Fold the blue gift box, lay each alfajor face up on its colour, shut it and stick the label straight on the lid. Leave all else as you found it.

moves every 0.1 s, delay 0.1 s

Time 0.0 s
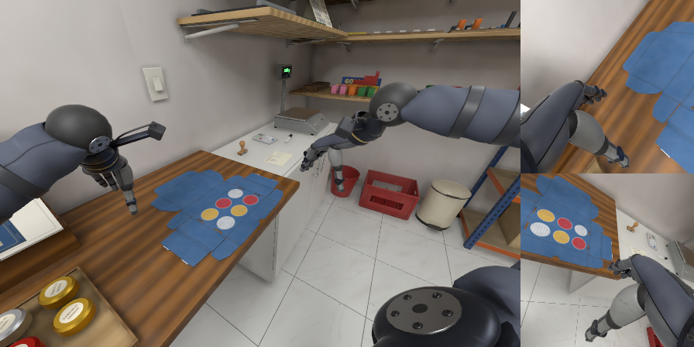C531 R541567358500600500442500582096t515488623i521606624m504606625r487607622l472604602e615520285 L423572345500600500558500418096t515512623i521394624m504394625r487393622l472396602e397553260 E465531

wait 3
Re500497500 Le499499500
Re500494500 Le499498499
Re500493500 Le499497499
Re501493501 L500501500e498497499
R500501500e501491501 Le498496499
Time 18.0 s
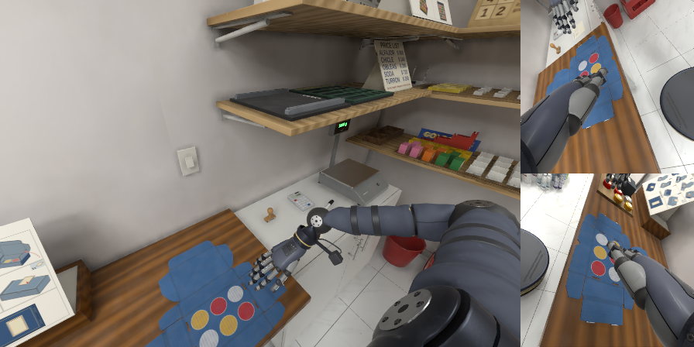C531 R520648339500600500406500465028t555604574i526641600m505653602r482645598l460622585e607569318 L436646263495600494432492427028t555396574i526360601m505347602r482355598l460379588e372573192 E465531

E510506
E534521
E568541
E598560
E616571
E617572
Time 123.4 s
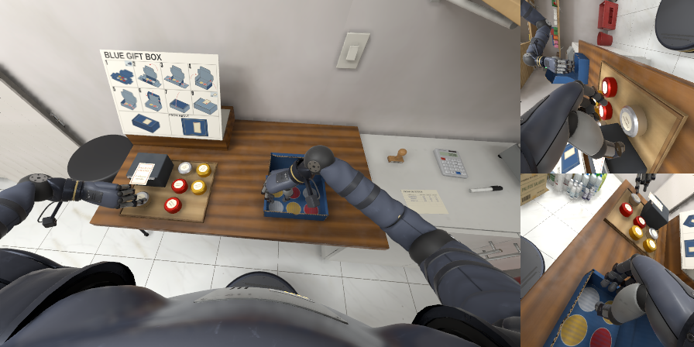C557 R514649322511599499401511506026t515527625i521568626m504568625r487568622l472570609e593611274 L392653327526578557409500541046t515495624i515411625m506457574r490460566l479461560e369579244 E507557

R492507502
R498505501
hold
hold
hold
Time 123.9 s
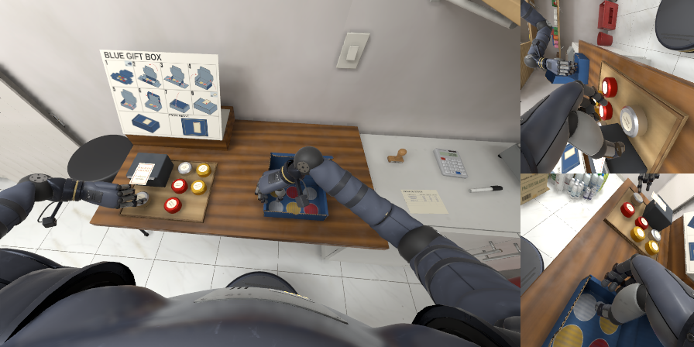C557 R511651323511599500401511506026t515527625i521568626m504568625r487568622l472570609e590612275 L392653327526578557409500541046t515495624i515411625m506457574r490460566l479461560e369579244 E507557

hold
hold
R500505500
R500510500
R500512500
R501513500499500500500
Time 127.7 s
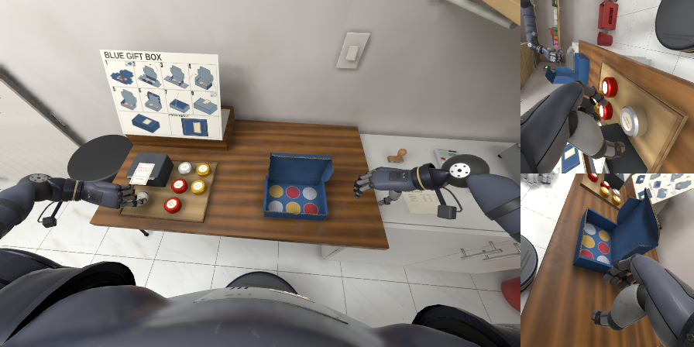C557 R586637317500600500409500542052t515513625i521580626m504581626r487581622l472583609e635580236 L392653327526578557409500541046t515495624i515411625m506457574r490460566l479461560e369579244 E507557

hold
hold
R499501500
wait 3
L500504500
L500509500
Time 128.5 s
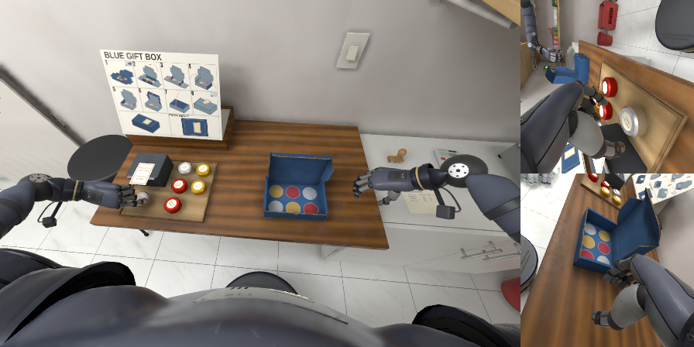C557 R586637317500600500409500542052t515513625i521580626m504581626r487581622l472583609e634580236 L392653327526578557409500541046t515495624i515411625m506457574r490460566l479461560e369580244 E507557

L499514500
L499517501
L499517500
L500515500
L500511500
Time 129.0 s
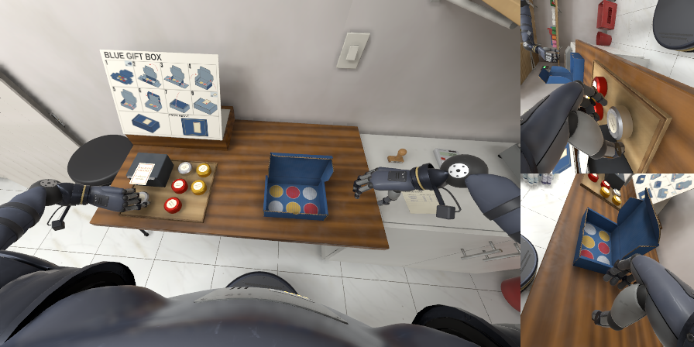C557 R586637317500600500409500542052t515513625i521580626m504581626r487581622l472583609e634580236 L391661328526578557409500541046t515495624i515411625m506457574r490460566l479461560e372586246 E507557

L500507500
hold
hold
Lt500496500i500505500
Lt500488500i500513500
Li500511500
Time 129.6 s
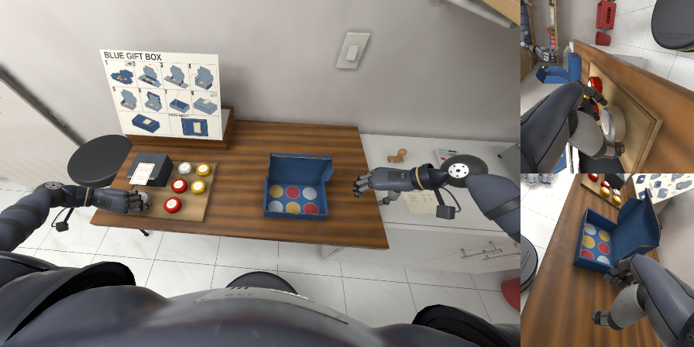C557 R586637317500600500409500542052t515513625i521580626m504581626r487581622l472583609e634580236 L391663328526578557409500541042t515493624i515415625m506457574r490460566l479461560e373588246 E507557

Lt500498500i500503500
Lt501495500i501506500m500500498r500500499l500500498
Lt500490499i501510499m500500497r500500497l501500497
Li501510499m500500497
Lt500488499i501512499m500500497r500500497l501499497
Li501513499m500500497r500500497
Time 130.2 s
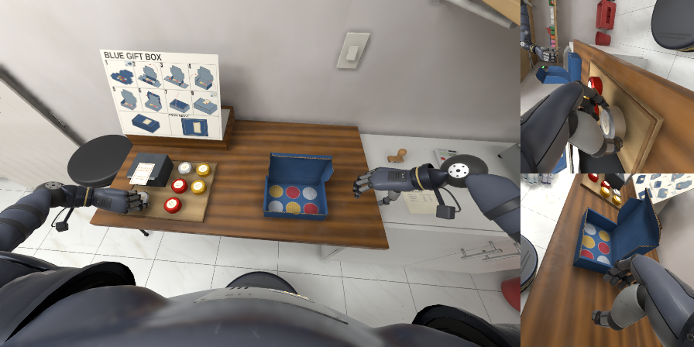C557 R586637317500600500409500542052t515513625i521580626m504581626r487581622l472583609e634580236 L391663328526578557409500541034t515487624i515420625m506456572r490460563l479461557e373588246 E507557

Lm500500497l500500498
Lt501488499m500500497r500500497l500500498
hold
Li501512498m500500497r500499497l500499498
hold
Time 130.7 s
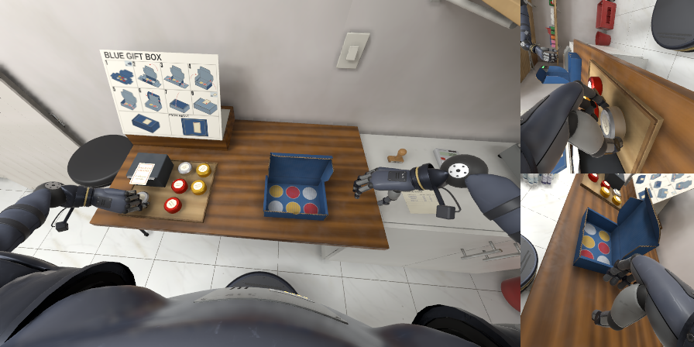C557 R586637317500600500409500542052t515513625i521580626m504581626r487581622l472583609e634580236 L391663328526578557409500541034t515488625i515421626m506456567r491460559l479460553e373588246 E507557

L499500500m500500497r499499498l500499498
hold
hold
Lm500499499r500498499l500499499
hold
L500497500
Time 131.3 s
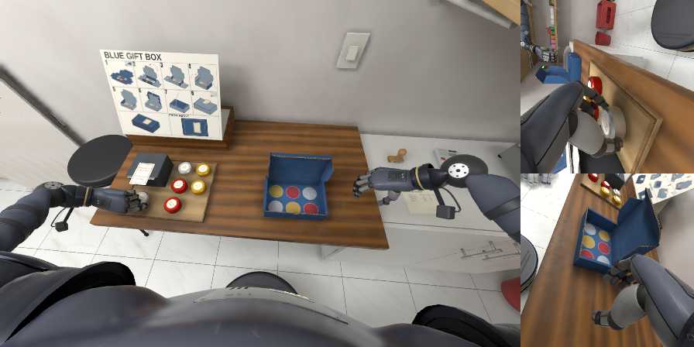C557 R586637317500600500409500542052t515513625i521580626m504581626r487581622l472583609e634580236 L391663328526578557409500541034t515488625i515421625m506456563r490458556l478458551e373588246 E507557

L500492500
L503483501e493486496
L508474501e490479494
L520470501e491479493
L535473503e493481495
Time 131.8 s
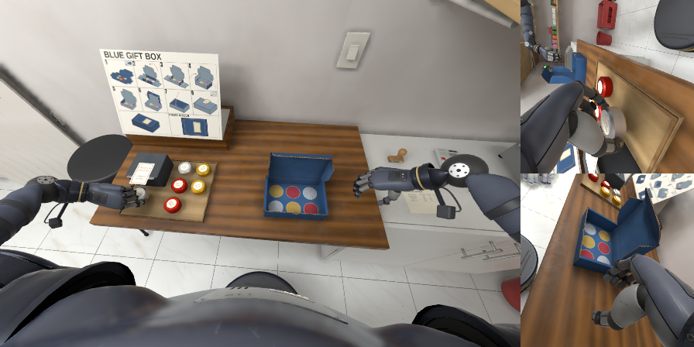C557 R586637317500600500409500542052t515513625i521580626m504581626r487581622l472583609e635580236 L394654328525578557409500541034t515488625i515421625m506455563r490457556l478458550e370582245 E507557

L548480505e496489499
L556489506e499497504
L561496507501500499500e501503510
L563499507
L564500507
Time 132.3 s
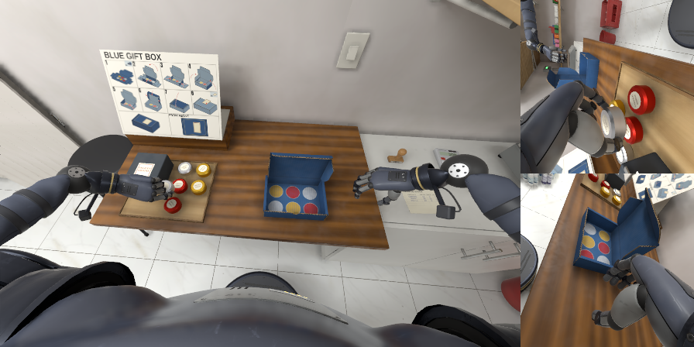C557 R586637317500600500409500542052t515513625i521580626m504581626r487581622l472583609e634580236 L422647331526578557409500541034t515488625i515421625m506455563r490457556l478458550e368577246 E507557

L564500507
L564500505
L564501502500502500500
L563501496500504500500
L562500490500506499500
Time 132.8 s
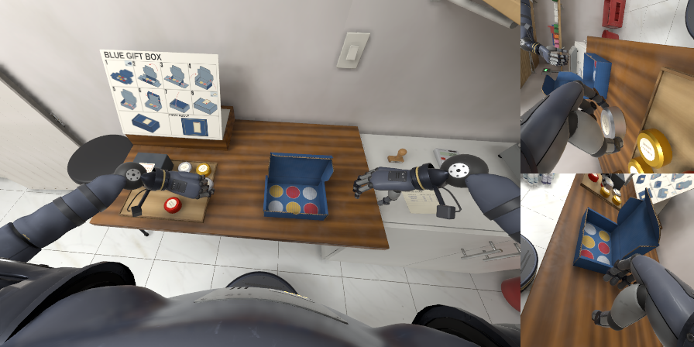C557 R586637317500600500409500542052t515513625i521580626m504581626r487581622l472583609e634580236 L457648333526578557410499543034t515488625i515421625m506455563r490457556l478458550e375590256 E507557

L561500486500507499500
L561500484500508500500
L561500485500508500500
L562500488500506500500
L563500492500505500500
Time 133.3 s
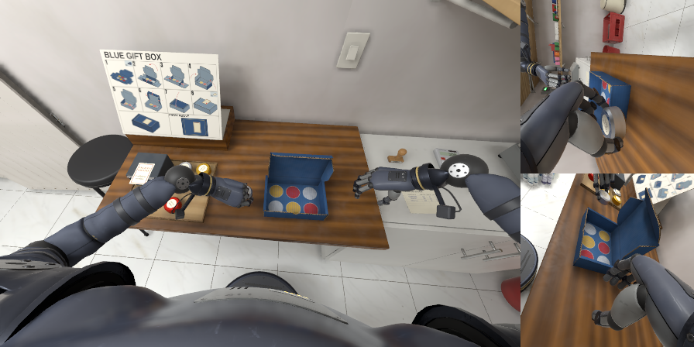C557 R586637317500600500409500542052t515513625i521580626m504581626r487581622l472583609e634580236 L494648325534578553416500555034t515488625i515421625m506455563r490457556l478458550e396610268 E507557

L563500496500504499500
L562500500500503499500e554523519
L562502505500502500500
L560502510
L556503514
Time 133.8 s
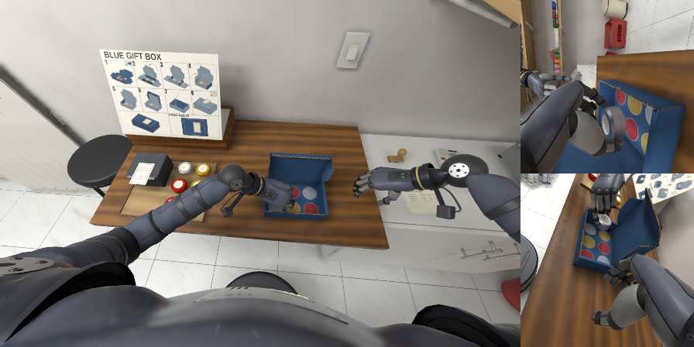C557 R586637317500600500409500542052t515513625i521580626m504581626r487581622l472583609e634580236 L525649326537578551419500559034t515488625i515421625m506455563r490457556l478458550e419620277 E507557

L545503514
L531502511
L517501506
L506500502
hold
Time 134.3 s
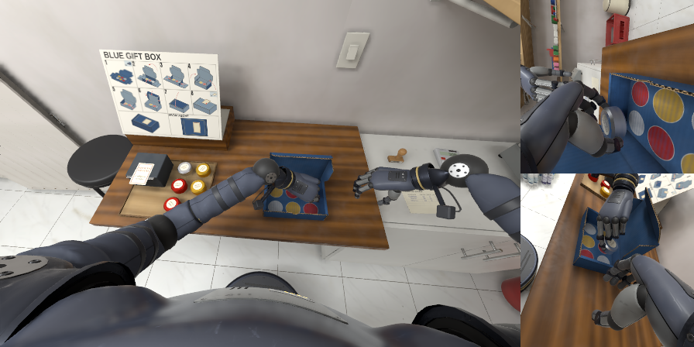C557 R586637317500600500409500542052t515513625i521580626m504581626r487581622l472583609e634580236 L543650331537578551419500559034t515488625i515421625m506455563r490457556l478458550e439621285 E507557

hold
hold
L503505503
L507511507
L509518510
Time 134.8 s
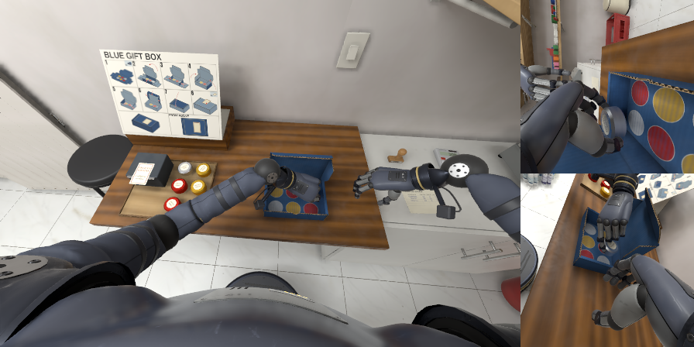C557 R586637317500600500409500542052t515513625i521580626m504581626r487581622l472583609e634580236 L544652332537578551419500559034t515488625i515421625m506455563r490457556l478458550e440621285 E507557

L510524510
L507524507
L503519504
L501513501
L500508500t500490499i500509499e504502496
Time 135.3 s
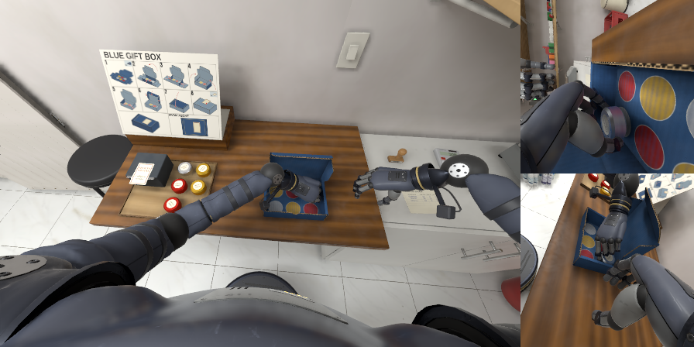C557 R586637317500600500409500542052t515513625i521580626m504581626r487581622l472583609e634580236 L548663336537578551419500559034t515488625i515421625m506455563r490457556l478458550e445621286 E507557

L500504500t500497500i500503500
L500501500t500501500i500499500
L500500500500501500500t500502500i500498500
Lt500503500i500497500
L499500500500500500500t500503500i500497500
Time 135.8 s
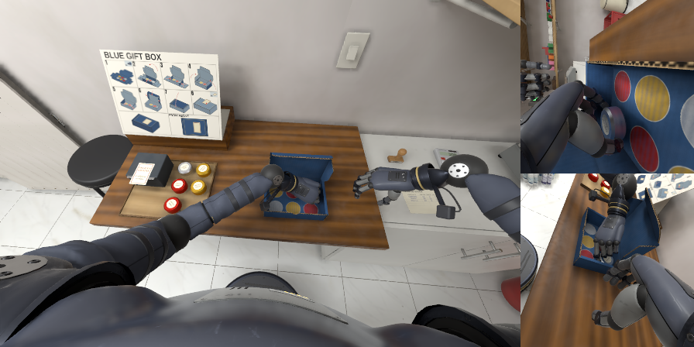C557 R586637317500600500409500542052t515513625i521580626m504581626r487581622l472583609e634580236 L548664336538578551420500560038t515490625i515418625m506455563r490457556l478458550e446621285 E507557

Lt500502500i500497500m500500501r500500501l500500501
Lt500501500m500501505r500502504l500502503
Lt500499500m500502507r500501503l501503504
Lm500501507r500502506l500501504
Lm500500506r500501505l500500503
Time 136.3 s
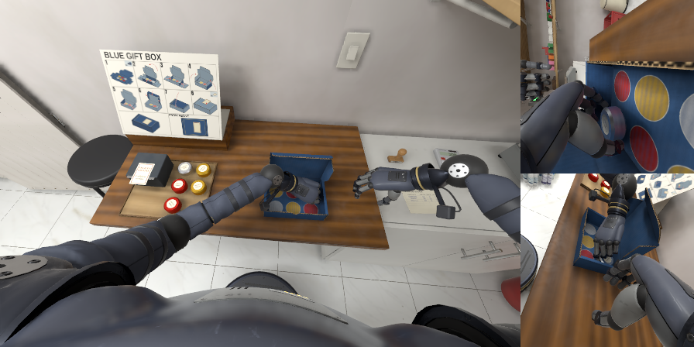C557 R586637317500600500409500542052t515513625i521580626m504581626r487581622l472583609e634580236 L548665336537578551419500559040t515492625i515416625m506457569r490459559l478461554e446621285 E507557

Lr500500504l500500502
Lr500500502l501500502
L500499500m500500501r500500502
L500495499r500500502l500500502
L498489498
L493479494
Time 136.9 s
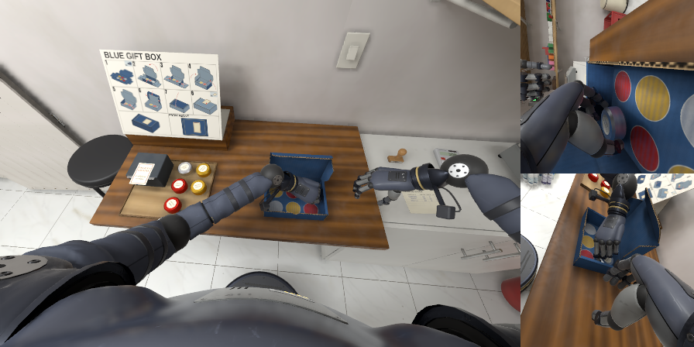C557 R586637317500600500409500542052t515513625i521580626m504581626r487581622l472583609e634580236 L548664336537578551419500559040t515491625i515416625m506457574r490460565l479460558e446621285 E507557

L485472489t500504500i500496500l501500501
L470472482
L455476479
L443484479500498500500
L436492482499496500500e442495473
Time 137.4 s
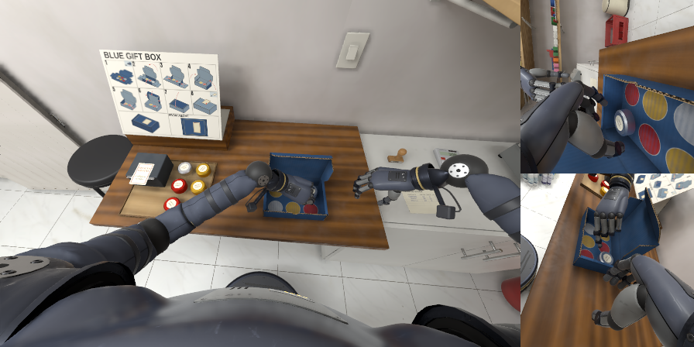C557 R586637317500600500409500542052t515513625i521580626m504581626r487581622l472583609e634580236 L535651329537577551419500559045t515494625i515412625m506457574r490459566l479460559e431622282 E507557

L433497489499492501500e443492468
L433498496499486501500e446487466
L433499502499480502500e452484464
L433500507498475503500e461485461
L436500514498467503500
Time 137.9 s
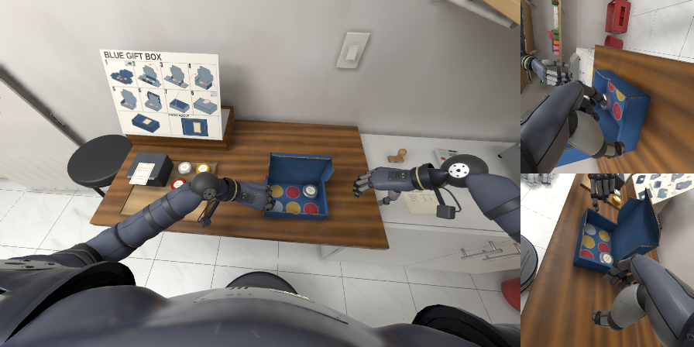C557 R586637317500600500409500542052t515513625i521580626m504581626r487581622l472583609e634580236 L495648325522579557407499537045t515495625i515412625m506457574r490459566l479460559e398614261 E507557

L438499520498460504500
L440499524497456505500e511512463
L441500527497454505500e525520470
L443506525498460504500e525517479
L447510520499468504500
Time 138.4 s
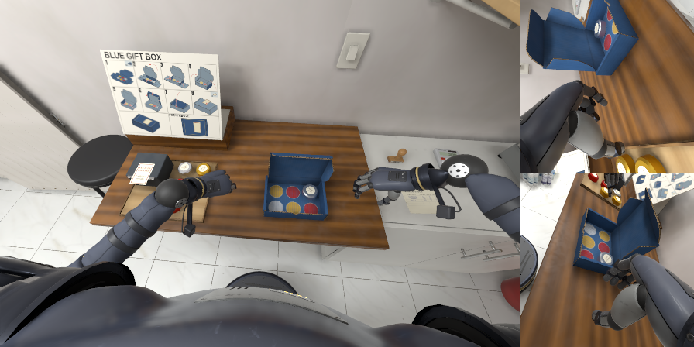C557 R586637317500600500409500542052t515513625i521580626m504581626r487581622l472583609e634580236 L464648335478582553405494471045t515495625i515412625m506457574r490459566l479460559e400618246 E507557

L459513513499480503500
L473512507499491501500
L487508503500497501500
hold
hold
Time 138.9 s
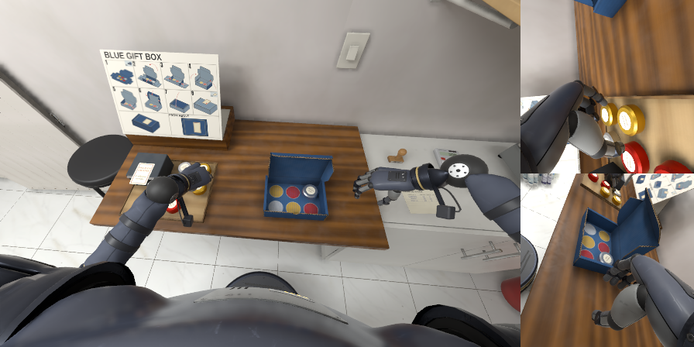C557 R586637317500600500409500542052t515513625i521580626m504581626r487581622l472583609e635580236 L445653341460582542419490442045t515495625i515412625m506457574r490459566l479460559e403620242 E507557

hold
hold
hold
L499507499
L499514498
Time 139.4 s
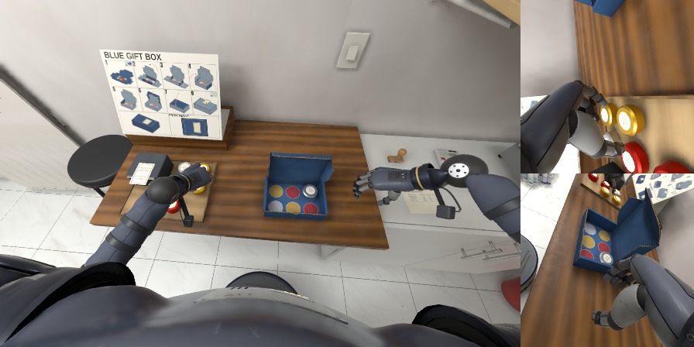C557 R586637317500600500409500542052t515513625i521580626m504581626r487581622l472583609e634580236 L445653341460581542419490442045t515495625i515412625m506457574r490459566l479460559e403620241 E507557

L500518498
L500519499500499500500
L500516499
L500511499
L500506500
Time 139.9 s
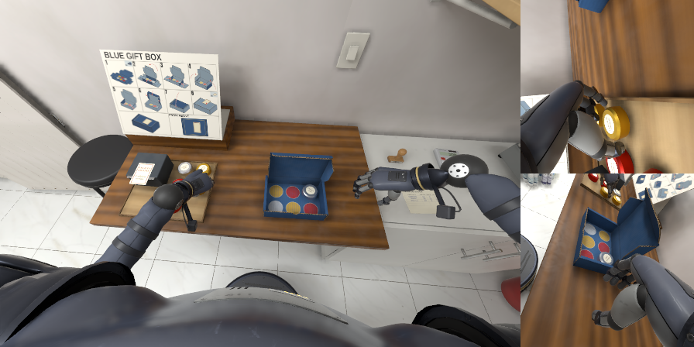C557 R586637317500600500409500542052t515513625i521580626m504581626r487581622l472583609e634580236 L444662340459581541420489441045t515495625i515412625m506457574r490459566l479460559e405621239 E507557

hold
hold
Lt500497500i500504500
Lt500489500i500512500
hold
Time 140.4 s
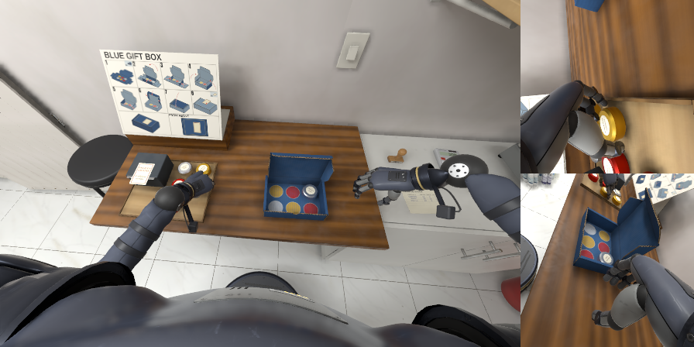C557 R586637317500600500409500542052t515513625i521580626m504581626r487581622l472583609e634580236 L444663340459581541420490441042t515493625i515414625m506457574r490459566l479460559e405621239 E507557

Lt500492500i500505500
Lt500500499
Lt500496499i501507499m500500499r500500498l500500499
Lt500492499i501512499m500500497r500500497l500500497
Lt500490500
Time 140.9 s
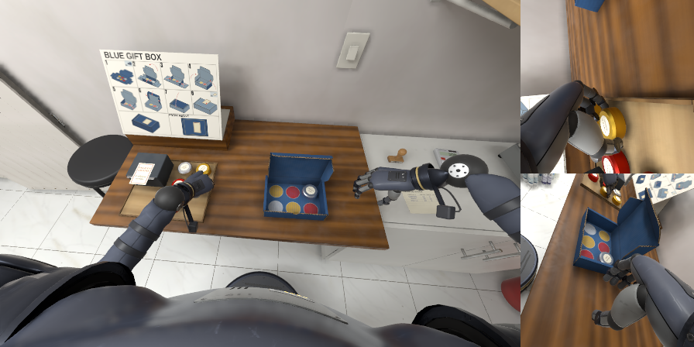C557 R586637317500600500409500542052t515513625i521580626m504581626r487581622l472583609e634580236 L444663340459581541420490441034t515488624i515421625m506457573r490459564l479460558e405621239 E507557

Lt501487499i501512499m500500497r500500497l501500498
Lt501486499m500500497r500500497l501500498
Lm500500497l500500498
Li501512498m500500497r500500497l500500498
hold
L500499500m500500497r500499497l500499498
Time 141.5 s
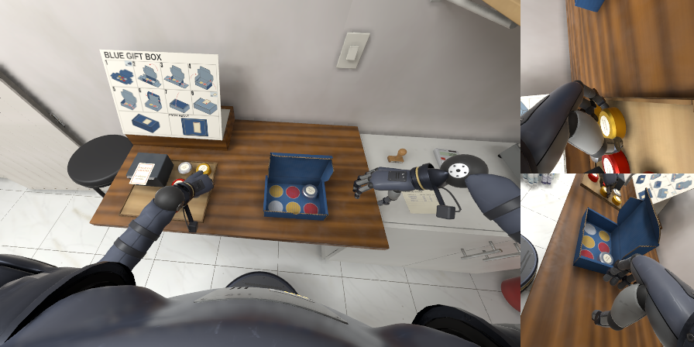C557 R586637317500600500409500542052t515513625i521580626m504581626r487581622l472583609e634580236 L444663340459581541420490441033t515488624i515422625m506457567r491460560l479460554e405621239 E507557

L500494500
L501487500
L505478499t500487499m500499498r499499498l500499498
L513471498
L527471494
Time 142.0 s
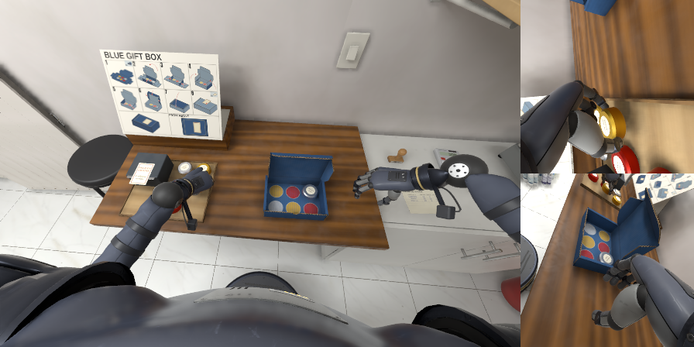C557 R586637317500600500409500542052t515513625i521580626m504581626r487581622l472583609e634580236 L446656340459581541420490442034t515488624i515422625m506456564r490458557l478459551e405621240 E507557

L540476489
L550486484e538518502
L556494480e545518497
L559499478e547515494
L560501479e539510501
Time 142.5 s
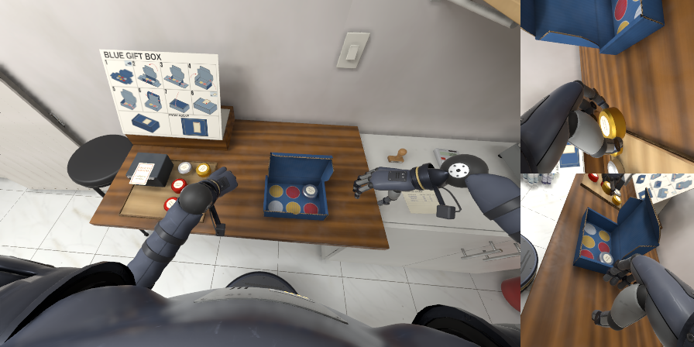C557 R586637317500600500409500542052t515513625i521580626m504581626r487581622l472583609e634580236 L474648331459581541420490441034t515488624i515422625m506456563r490458556l478458551e425629241 E507557

L561501482e526506518
L561501486e518503535
L561501492e520500547
L559502499e529498545
L554503510e537497533
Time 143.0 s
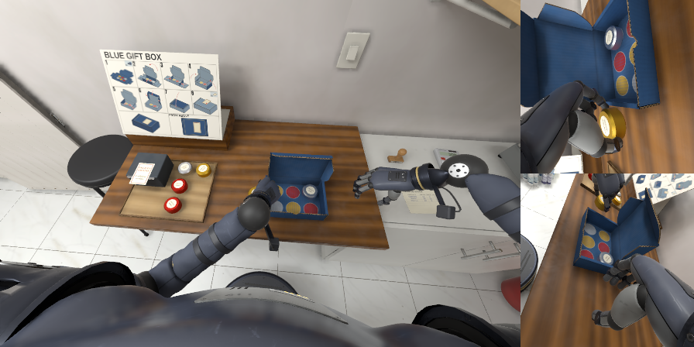C557 R586637317500600500409500542052t515513625i521580626m504581626r487581622l472583609e634580236 L507648325459581542420489441034t515488624i515422625m506456563r490458556l478458551e439630258 E507557

L546504517
L531503519
L518503517
R499499500 L507502510
L501500503
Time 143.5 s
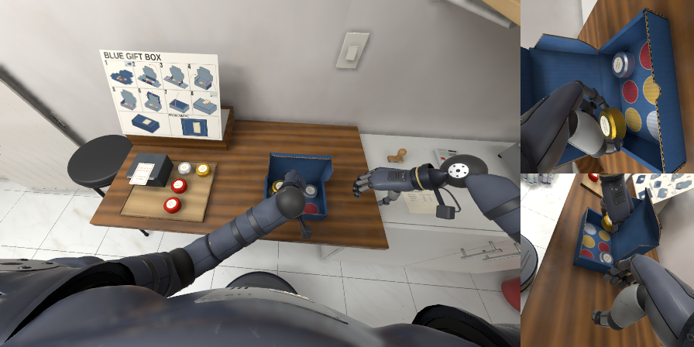C557 R586637317500600500409500542052t515513625i521580626m504581626r487581622l472583609e634580236 L522650333459581541420489441034t515488624i515422625m506456563r490458556l478458551e453629267 E507557

hold
hold
L498506503
L496513508500501500500
L493520511
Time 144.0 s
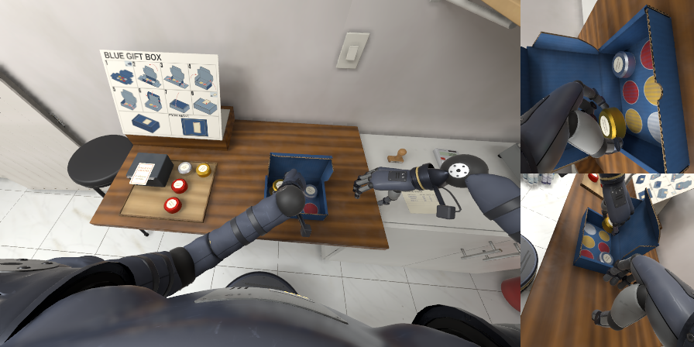C557 R586637317500600500409500542052t515513625i521580626m504581626r487581622l472583609e634580236 L521653335459581541419489442034t515488624i515422625m506456563r490458556l478458551e452629267 E507557

L493524512
L494523509
L497519505
L499513501
L500509500t501490499i501509499m500499500r500499500
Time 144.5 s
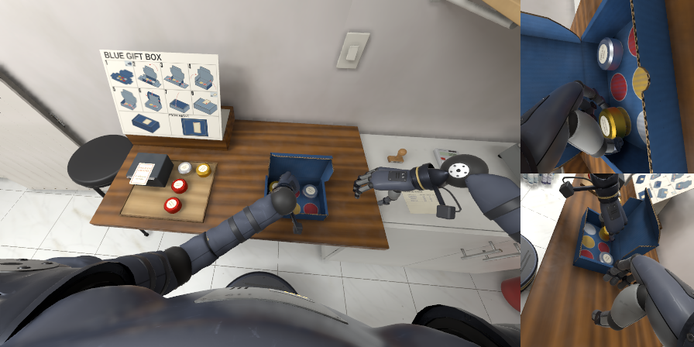C557 R586637317500600500409500542052t515513625i521580626m504581626r487581622l472583609e634580236 L519663339459581541419489442034t515488625i515422625m506456563r490458556l478458551e450629267 E507557

Lt500497500i500503500m500499500
L500501500t500501500i500499500m500501500r500501500
Lt500502500i500498500m500501500r500501500
Lt500503500i500497500
Lt500503500i500497500
Li500496500m500500501r500500501l500500501
Lt500501500m500501506r500501502l501502503
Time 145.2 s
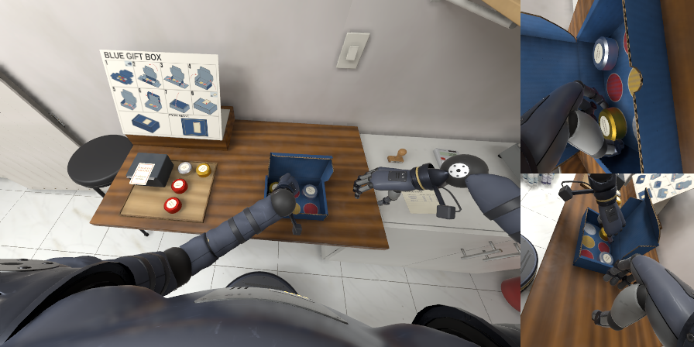C557 R586637317500600500409500542052t515513625i521580626m504581626r487581622l472583609e634580236 L519665339460581542419489442040t515492625i515417625m506456563r490459556l478458551e449629267 E507557

Lt500499500m500500506r500501505l501502505
Lm500500506l500501503
Lm500500505r500499505l500500502
Lm500500504r500500505l500500502
Lm500500503
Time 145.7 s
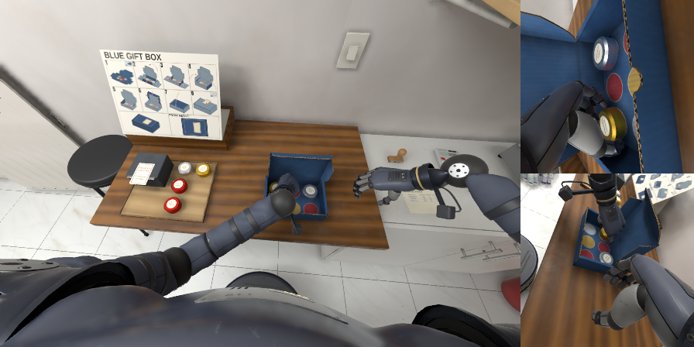C557 R586637317500600500409500542052t515513625i521580626m504581626r487581622l472583609e634580236 L519665339460581542419489442040t515491625i515415625m506457572r490459563l478460556e449629267 E507557

L500499500l500500502
L500495499r500500501
L500489498l500500502
L502478492
L501470484t500504500i500496500l501500501
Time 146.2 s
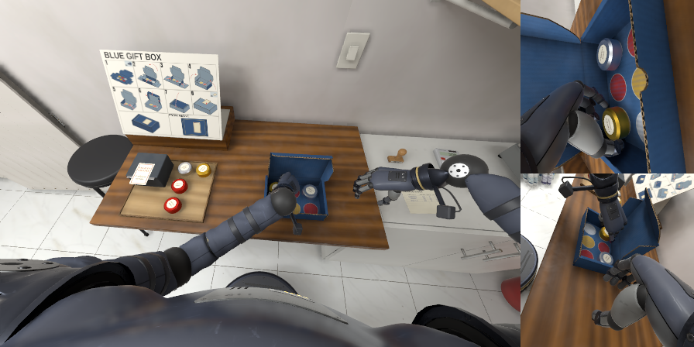C557 R586637317500600500409500542052t515513625i521580626m504581626r487581622l472583609e634580236 L519661338460581542419489442040t515491625i515415625m506457574r490460566l478461559e449629267 E507557

L491469473499500499500
L476474468497500498500
L456483474494501495500e455501488
L440492486491502492500e434495493
L431498500486503488500e426486496
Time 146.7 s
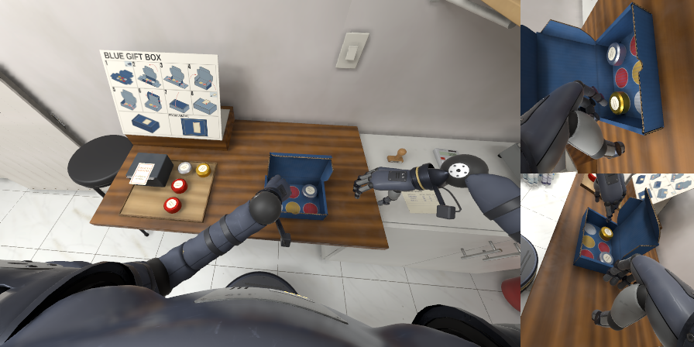C557 R586637317500600500409500542052t515513625i521580626m504581626r487581622l472583609e634580236 L506648325465586537418491444046t515495625i515411625m506457574r490460566l479460559e439630262 E507557

L431499510482504484500e426478497
L437498515480504482500e442479494
L444498518479505481500e468487491
L447498519479505481500e487494494
L441499516478505480500e485491501
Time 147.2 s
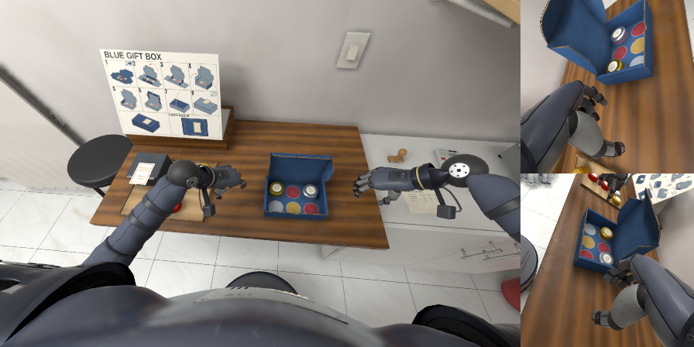C557 R586637317500600500409500542052t515513625i521580626m504581626r487581622l472583609e634580236 L471648331500600503411501454046t515495625i515411625m506457574r490460566l479460559e407621257 E507557

L433500512479504480500e478485507
L429498502485503485500e473483499
L430498490492502492500e472483487
L435503483
L442508484
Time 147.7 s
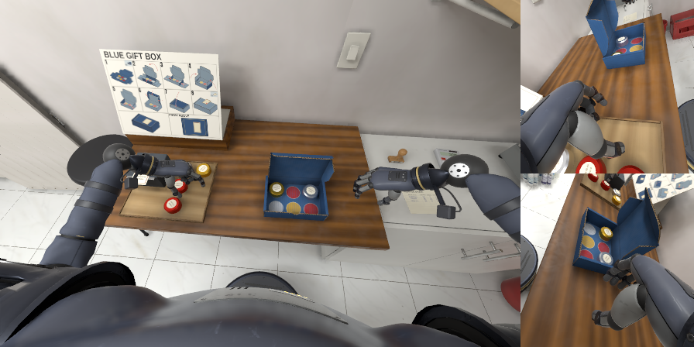C557 R586637317500600500409500542052t515513625i521580626m504581626r487581622l472583609e635580236 L436648329522596480410511457046t515495625i515411625m506457574r490460566l479460559e394612253 E507557

L457512489
L472512494
L486509498
hold
hold
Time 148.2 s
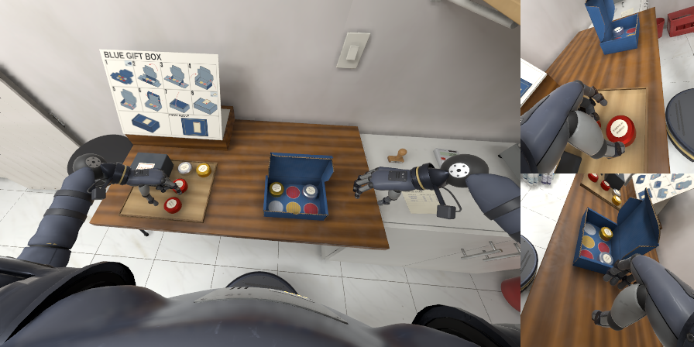C557 R586637317500600500409500542052t515513625i521580626m504581626r487581622l472583609e635580236 L422653326521596479410511457046t515495625i515411625m506457574r490460566l479460559e390610250 E507557

hold
hold
L500500500
L500503500
L499509499
L499516499
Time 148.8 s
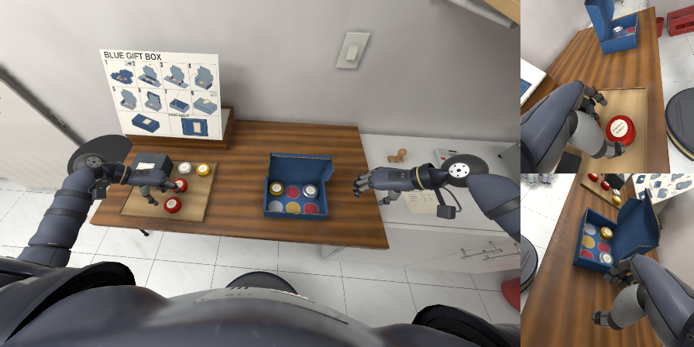C557 R586637317500600500409500542052t515513625i521580626m504581626r487581622l472583609e634580236 L422653326521596479410510457046t515495625i515411625m506457574r490460566l479460559e390610250 E507557

L500519499
L500518500
L500514500
L500509500
L500504500
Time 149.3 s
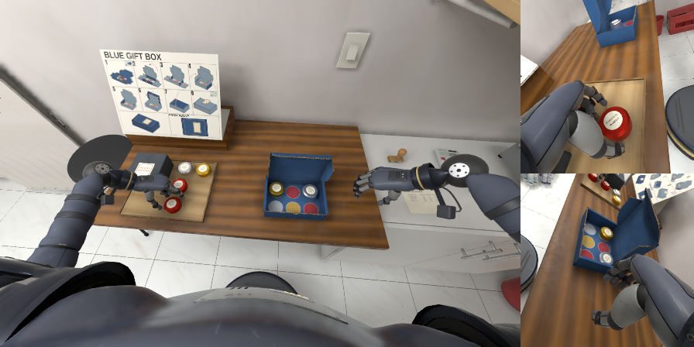C557 R586637317500600500409500542052t515513625i521580626m504581626r487581622l472583609e634580236 L421662325521596479410510457046t515495625i515411625m506457574r490460566l479460559e392612250 E507557

hold
hold
Lt500493500i500507500
Lt500489500i500512500
Lt500489500i500511500
Lt500498500i500503500
